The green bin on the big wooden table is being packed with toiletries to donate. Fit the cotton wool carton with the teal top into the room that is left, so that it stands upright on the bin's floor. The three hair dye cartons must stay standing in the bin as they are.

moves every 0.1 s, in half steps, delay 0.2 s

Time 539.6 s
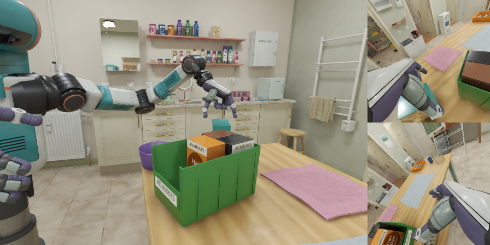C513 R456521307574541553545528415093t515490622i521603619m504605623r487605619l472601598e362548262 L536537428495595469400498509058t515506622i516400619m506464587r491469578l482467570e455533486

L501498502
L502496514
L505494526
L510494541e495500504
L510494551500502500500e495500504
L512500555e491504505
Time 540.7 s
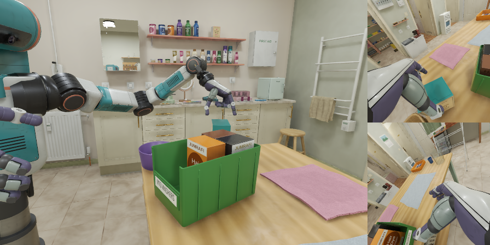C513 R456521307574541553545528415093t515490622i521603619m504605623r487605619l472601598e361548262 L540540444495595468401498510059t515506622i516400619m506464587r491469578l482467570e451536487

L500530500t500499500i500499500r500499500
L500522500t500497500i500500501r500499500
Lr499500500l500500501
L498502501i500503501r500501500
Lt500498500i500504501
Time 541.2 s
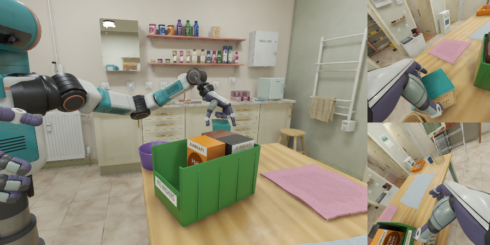C513 R456521307574541553545528415093t515490622i521603619m504605623r487605619l472601598e362548262 L540549444495595468401498511055t515502622i516399619m506464587r491468578l482468570e449540487

Lt500496500i500504501
Lt500496500i500504501r500500499
Lt500496500i500501501
Lt500496500i500501500
Li500502501
Lt500497500
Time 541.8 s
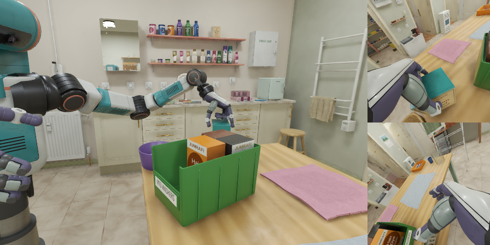C513 R456521307574541553545528415093t515490622i521603619m504605623r487605619l472601598e362548262 L540549444495595469401498511046t515496622i516405621m506464587r491469578l481468571e449540487

Li500501500
Lt499498500i499503501
Li499504501
Lt500498500i500505501
Li500501500
Lt500499500i500503500l501500500
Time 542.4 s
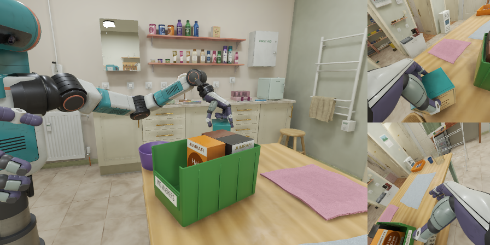C513 R456521307574541553545528415093t515490622i521603619m504605623r487605619l472601598e362548262 L540549444495595469401498511041t515493622i515410622m506464587r491469578l481468571e449540487

Lt500494500i500507501m500501498r500501497l501500498
Lt500490499i500512501m500502496r500501496l502501496
Lt500489499m500502496r500501496
Lt501487499i501512501m500502496r500501496l502501496
Lt501484499i501512501m500502496r500501496l502501496
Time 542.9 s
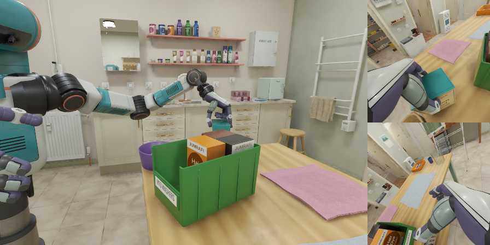C513 R456521307574541553545528415093t515490622i521603619m504605623r487605619l472601598e362548262 L540549444495595469401498511037t515492622i515414623m506466583r492470575l483469567e449540487

Lm500501496r500501496l501501496
Lt501486499m500501496r500501496l501501496
Lm501501496r500501496l501500497
Lm501501496r500501496l501500497
Lm500501496r500501496
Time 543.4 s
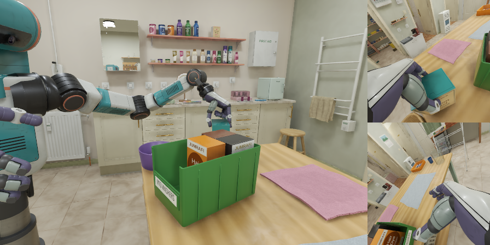C513 R456521307574541553545528415093t515490622i521603619m504605623r487605619l472601598e361548262 L540549444495595469401498511036t515493622i515415623m507468577r492471570l484470560e449540487

hold
L500502500m500500497r500500496l500499499
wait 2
L500484500m500499498r500500497l500500499
L500464500
L499436496
